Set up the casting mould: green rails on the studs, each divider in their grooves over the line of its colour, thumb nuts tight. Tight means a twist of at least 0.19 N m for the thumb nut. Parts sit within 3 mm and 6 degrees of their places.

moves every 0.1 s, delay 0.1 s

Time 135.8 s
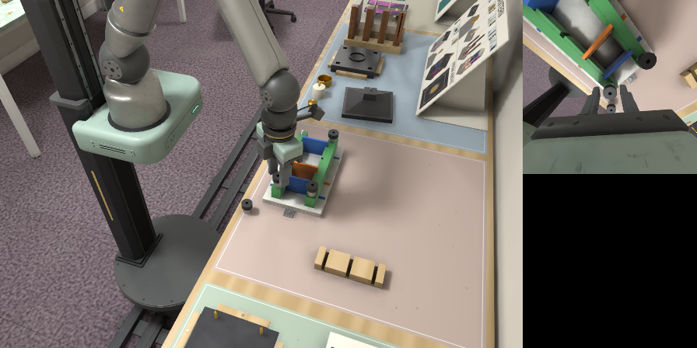C545 R508673423500600500560500420036e461548465

R500500501500446500500
R499500500500446500500
R500500500500451500500
R500500500500460500500
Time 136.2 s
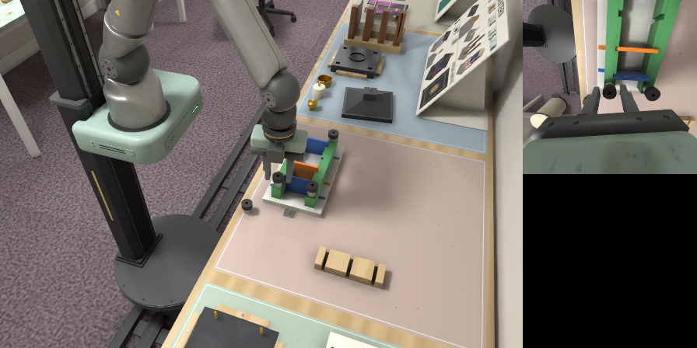C545 R508673423500600500600500500036e456548458

R500500500500477500500
R500500500500492500500
hold
R500500500500500500464
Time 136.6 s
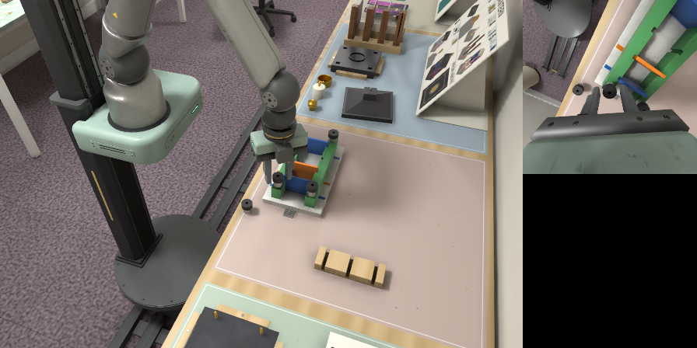C545 R508672423500600500596500530036e456548456

hold
hold
hold
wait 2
R501500500500524500500
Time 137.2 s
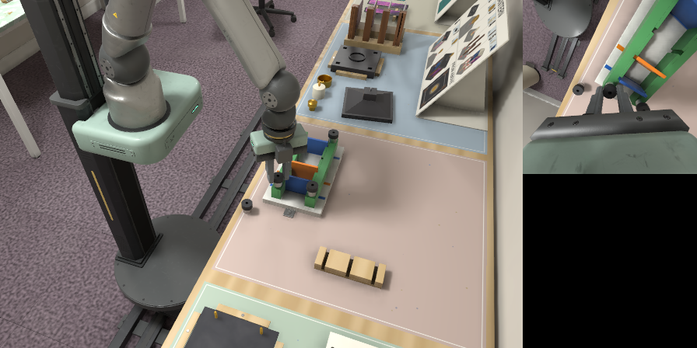C545 R508672423500600500596500530024e456548456

R501500500500547500500e508500512
R500500501500554500500
R501500501500555500500
R501500501500555500500
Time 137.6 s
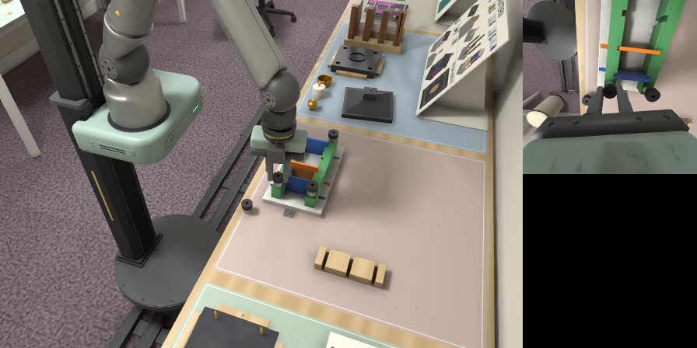C545 R508672423500600500597500475024e458548460

R501500501500555500500
R501500501500555500500
R501500501500555500500e511502515
R501500501500555500500
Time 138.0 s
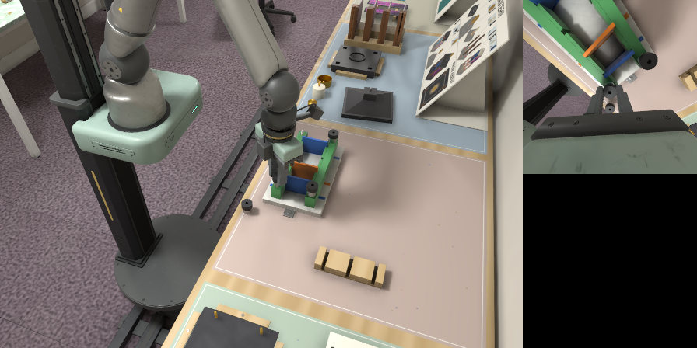C545 R508672423500600500546500411023e461548465

R501500501500555500500
R501500500500555500500
R501500500500555500500
R501500500500555500500
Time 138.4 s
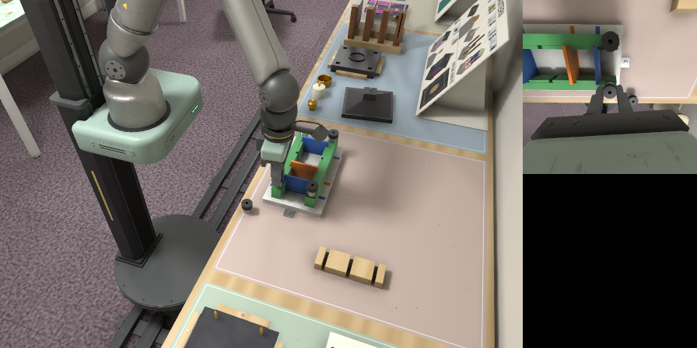C545 R508673423500600500456500410023e467550472

R501500500500555500500e513506518
R501500500500555500500
R501500500500555500500
R501500500500555500500
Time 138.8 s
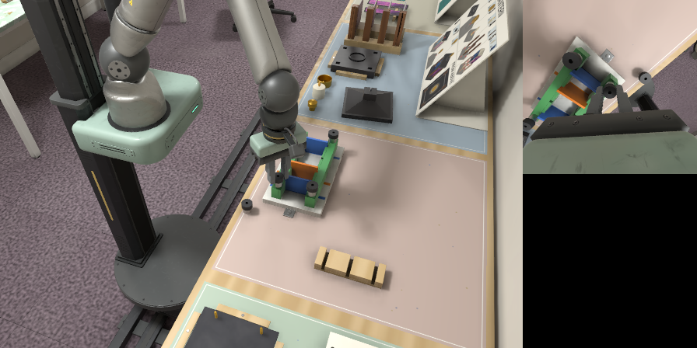C545 R508673423500600500404500473023e472553479

R501500500500555500500
R501500500500555500500
R500500500500555500500e516513520
R500500500500555500500
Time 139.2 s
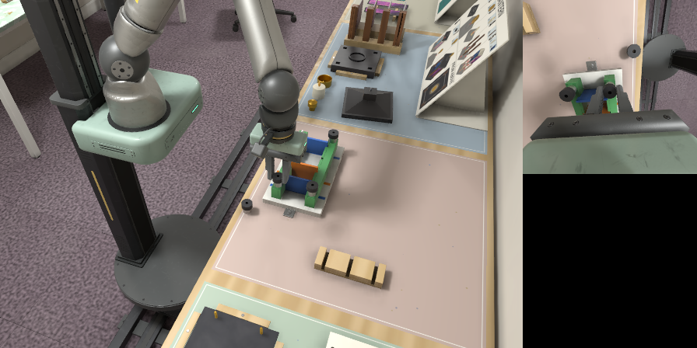C545 R508673423500600500416500554023e478557487

R500500500500553501500
R500500500500548501500
R500500500500541500513
R500500500500524500500
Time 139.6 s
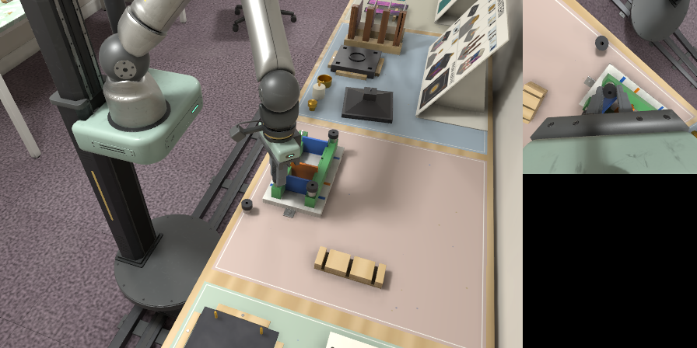C545 R508673423500600500477500597026e483563494

hold
hold
R500500500500496500500
R500501500500477500500
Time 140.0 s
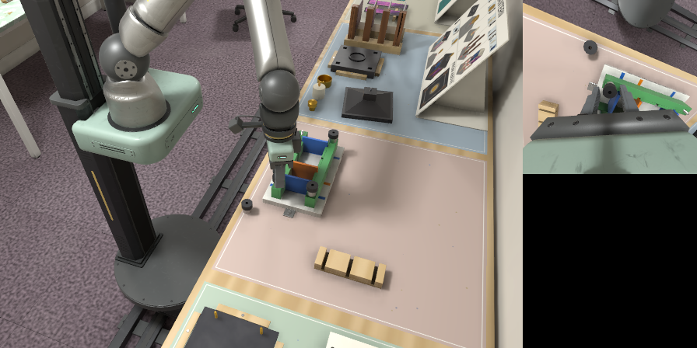C545 R508673423500600500490500600036e484563494

R500500500500456500500
R500500500500447500500e487487485
R500500500500446500500
R500500500500445500500
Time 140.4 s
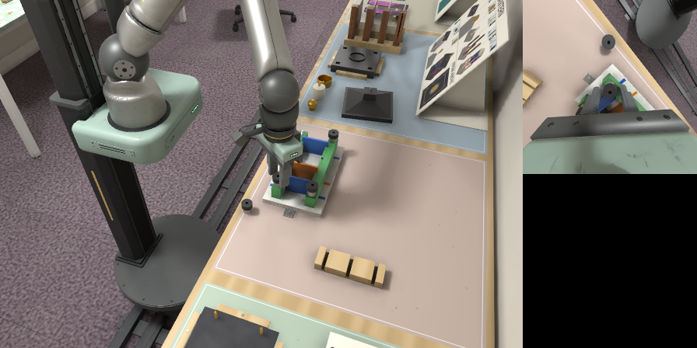C545 R508673423500600500431500573036e478558487

R500499499500445500500
R500499500500446500500
R500500501500446500500
R499500500500446500500
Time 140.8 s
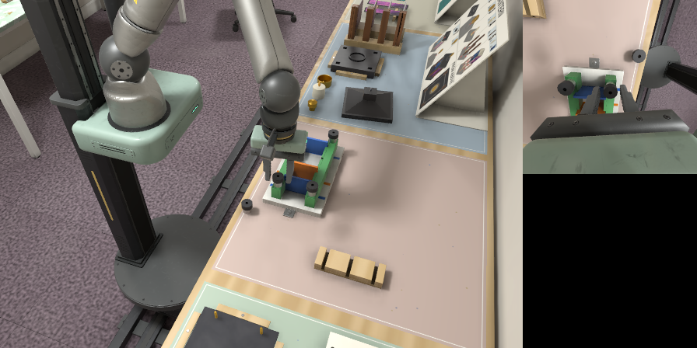C545 R508673423500600500400500498036e472553479

R500500500500446500500e490494487
R500500500500445500500
R500500500500445500500
R500500499500446500500
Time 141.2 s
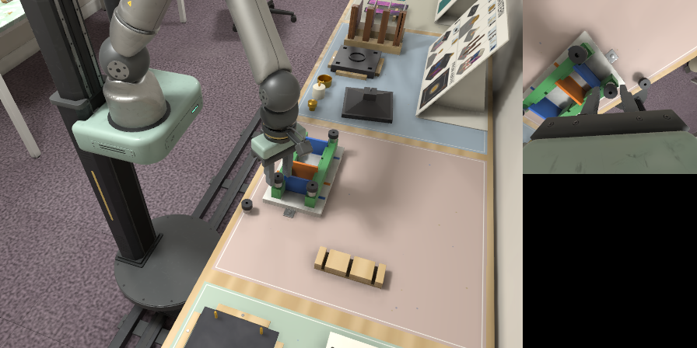C545 R508673423500600500435500424036e467550473

R500500500500446500500
R500500501500446500500
R500499500500445500500
R500500500500445500500e493498490
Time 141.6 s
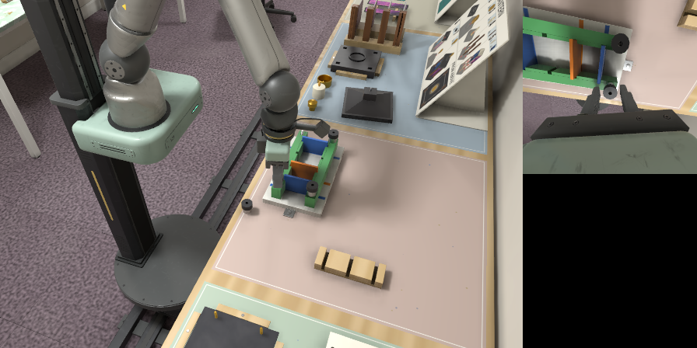C545 R508673423500600500512500401036e463549467

R500500500500446500500
R500500500500446500500
R500500499500446500500
R500500500500446500500
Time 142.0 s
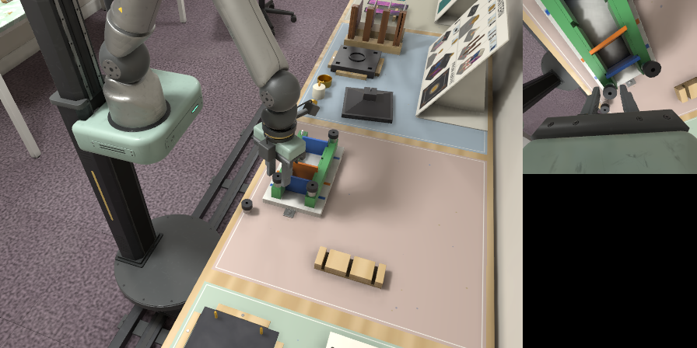C545 R508673423500600500576500435036e460548463

R500500501500446500500
R499500500500451500500
R500500500500460500500
R500500500500477500500
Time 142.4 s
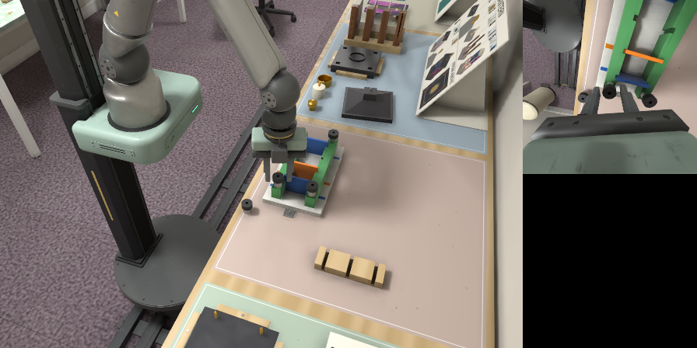C545 R508673423500600500600500509036e456548458

R500500500500492500500
hold
R500500500500501500464
hold
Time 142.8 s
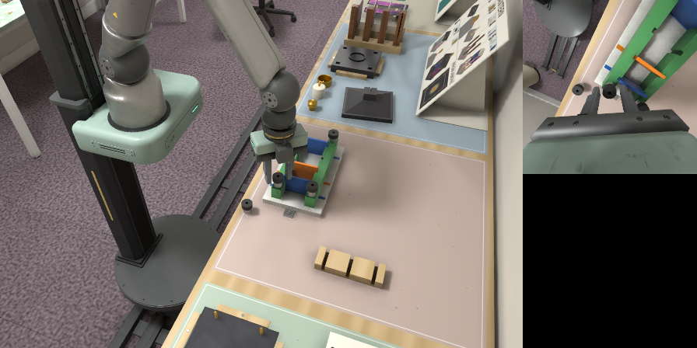C545 R508673423500600500596500530036e456548456

hold
hold
hold
hold
R501500500500523500500e505501507
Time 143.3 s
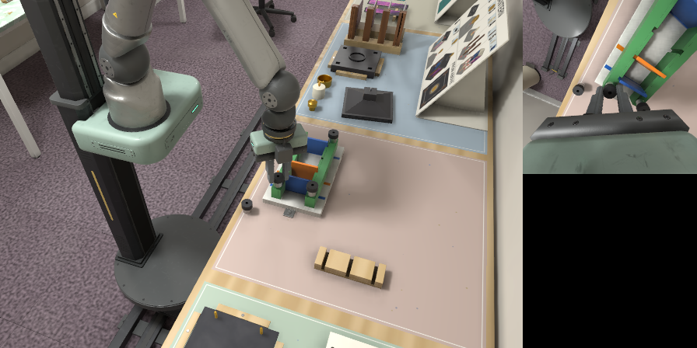C545 R508673423500600500596500529023e456548456

R501500500500546500500
R501500500500554500500
R501500500500555500500
R501500500500555500500
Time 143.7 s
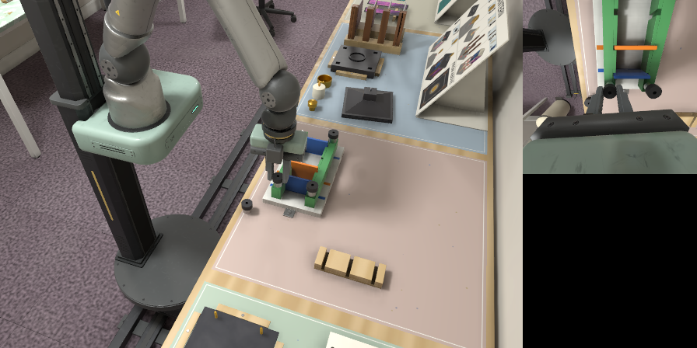C545 R508673423500600500589500455023e459548461

R501500500500555500500e510501514
R501500500500555500500
R501500500500555500500
R501500500500556500500
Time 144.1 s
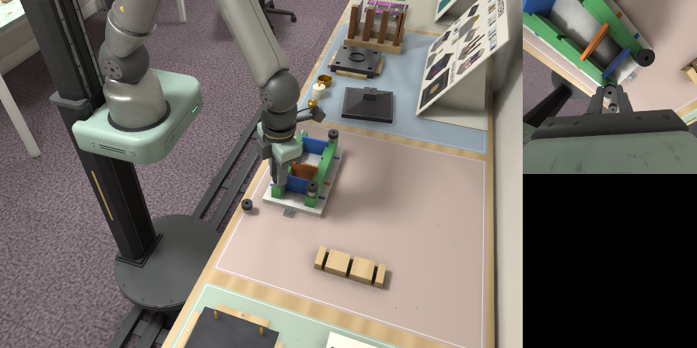C545 R508673423500600500527500404023e463549467

R501500500500555500500
R501500500500555500500
R501500500500555500500e511504516
R501500500500555500500
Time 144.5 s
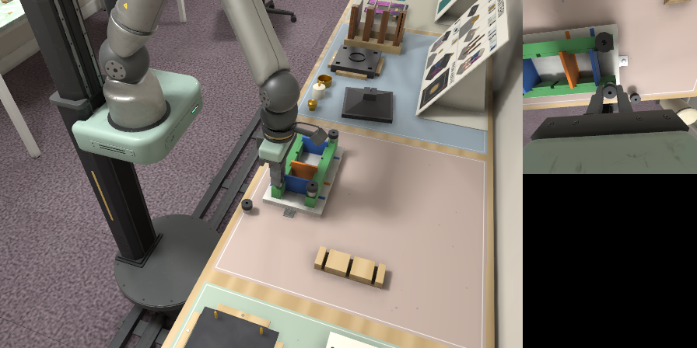C545 R508673423500600500446500416023e467550472

R501500500500555500500
R501500500500555500500
R501500500500555500500
R501500500500555500500e514509519
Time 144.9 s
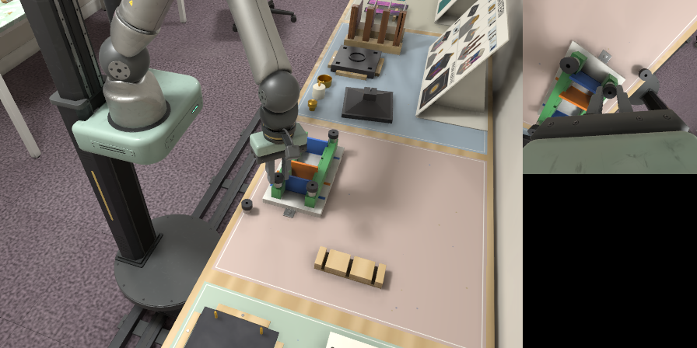C545 R508673423500600500401500483023e471553479

R501500500500555500500
R501500500500555500500
R501500500500554500500
R501500500500550500500
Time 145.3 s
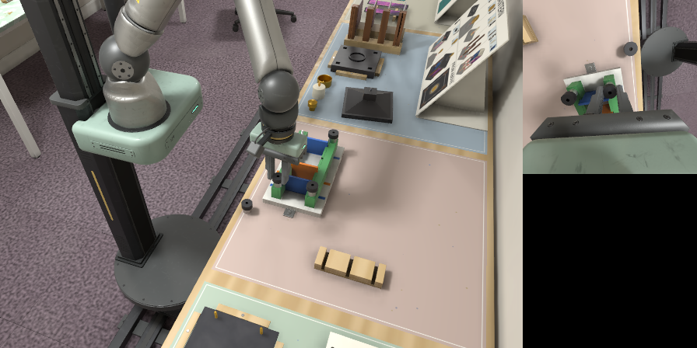C545 R508673423500600500421500562023e477557487

R501500500500545501500
R501500500500539501500e513513515
R501500500500533500500
R501500500500527500500
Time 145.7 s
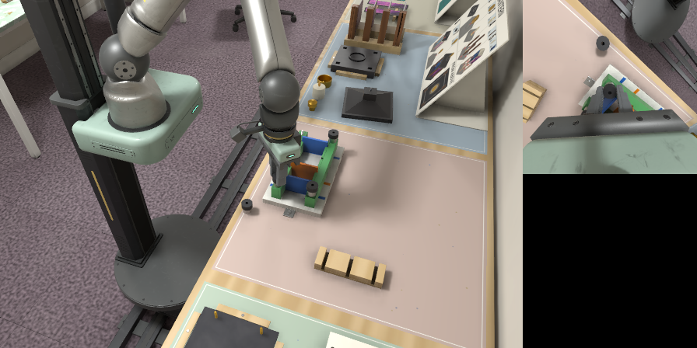C545 R508673423500600500465500594024e481561491

R501500500500522500500
R500500500500514500500
R500500500
hold
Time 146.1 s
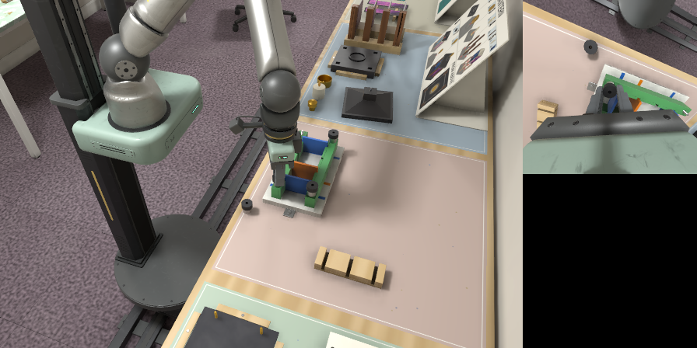C545 R508673423500600500490500599024e484564494

hold
R499500500500501500516
hold
R500500500
hold
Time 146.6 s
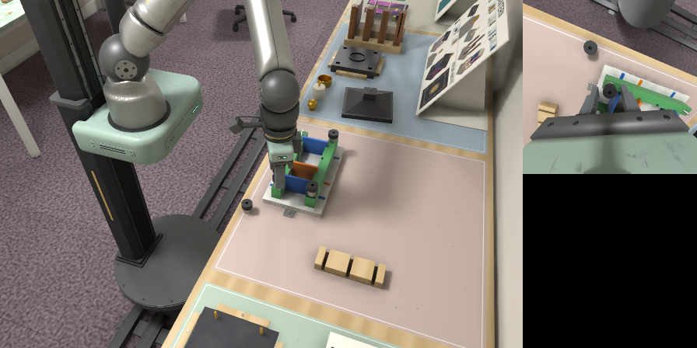C545 R508673423500600500490500600040e484563494

hold
R500498500
R500495500
R500493500
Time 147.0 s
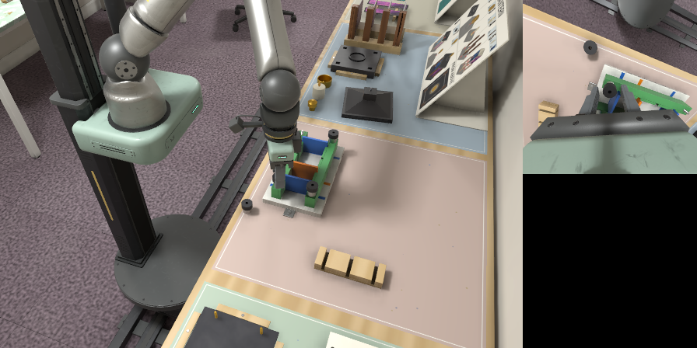C545 R508672423500600500491500600040e484563494

R499491500500498500500
R499489499500496500500
R498489499500492500500
R496491498500485500500
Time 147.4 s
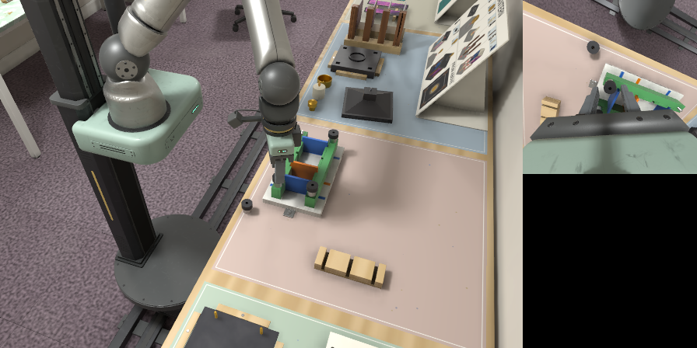C545 R507667423500600500484500599040e480560495

R494494497500478500500e491491494
R492497496500471500500
R491499495500466500503
R489499494500463500500
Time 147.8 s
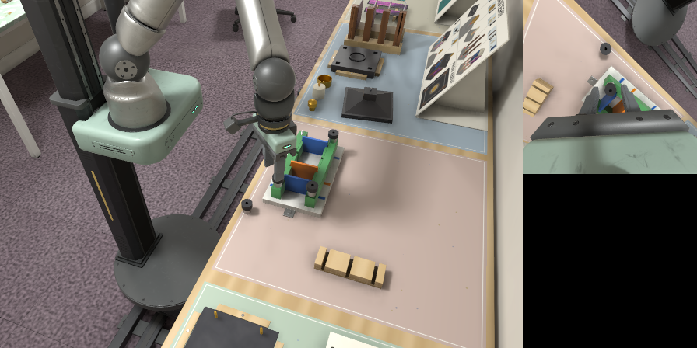C545 R505666422500600500450500587040e477557492

R489500494500462500500
R490500495500462500500
R490500495500462500500
R490500495500462500500
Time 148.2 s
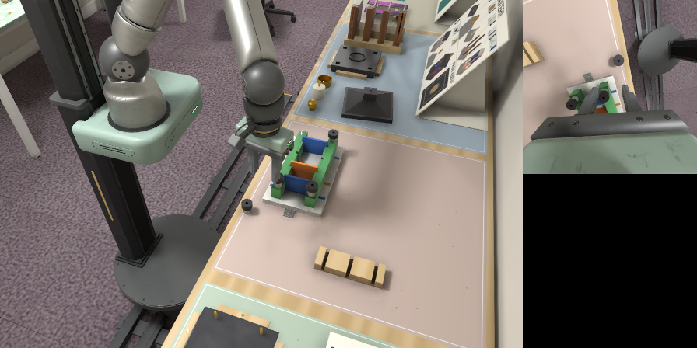C545 R500666419500600500411500545043e470552484

R489500494500462500500
R489500494500462500500e489494488
R490500495500462500503
R490500495500462500500
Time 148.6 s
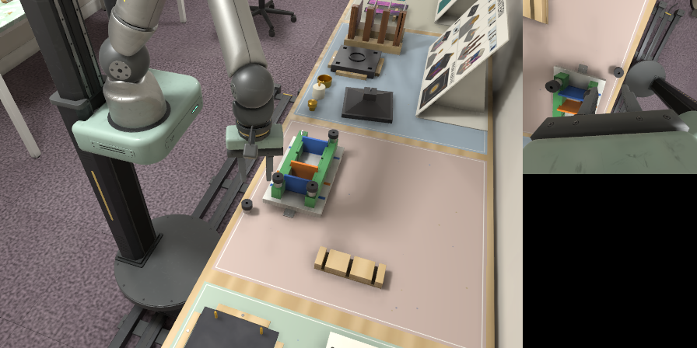C545 R495666416500600500402500481045e463547477

R490501494500464500500
R491505495500468500500
R493509497500474500500
R495513497500480500500
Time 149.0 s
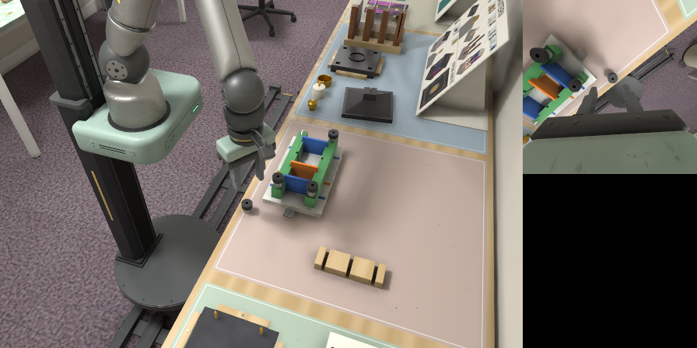C545 R491667414500600500420500441046e459546472

R497516498500487500500
R498518499500494500500
R499515500500498500500
R500510500
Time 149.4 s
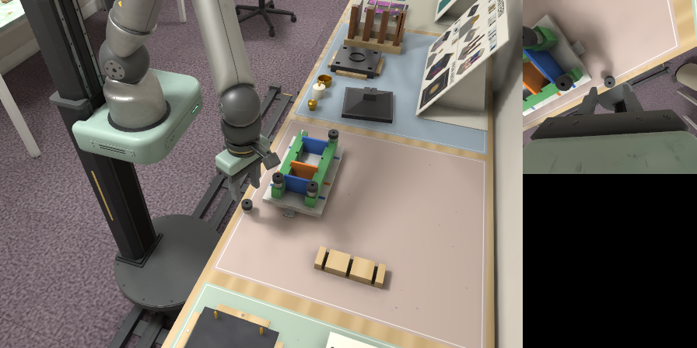C545 R490674414500600500431500428046e462548468

R500506500
R500504500
R500502500
R500501500
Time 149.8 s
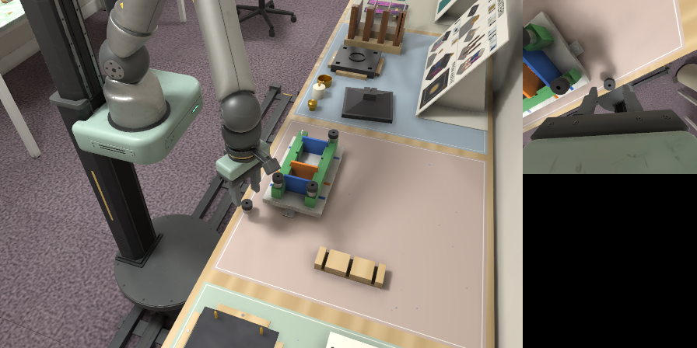C545 R490677414500600500431500428046e464549466

hold
hold
R500503500
R500507500
R500513500
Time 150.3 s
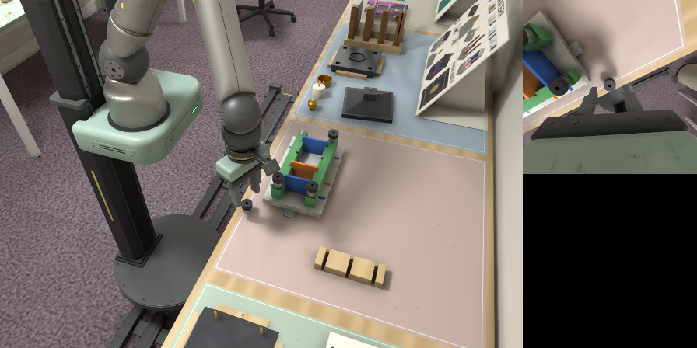C545 R490678414500600500431501428046e465550465

R500516501
R501514501
R500509500500500500460
R500504500500500500460
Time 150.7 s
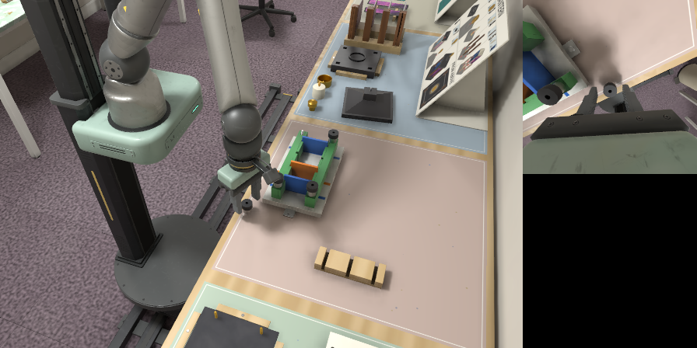C545 R490684414500600500431500428046e467552463

R500501500500500500462
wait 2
R500496500
R500491500
R500484500
